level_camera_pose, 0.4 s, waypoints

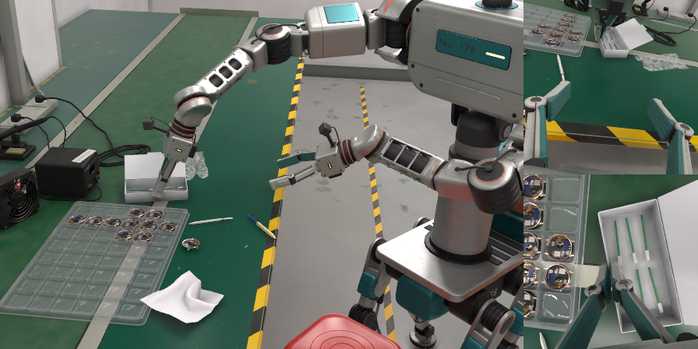R -257 804 1506, -37 93 -7, -17 0 99, 2. L 62 742 1502, -89 42 17, 18 -1 98, 112. Camera 1586, 1 44 90, 100 -2 0
R436701626463593493483500599002 L515686625411542517518499598112

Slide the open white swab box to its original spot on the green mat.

R436700627463593493483500599018
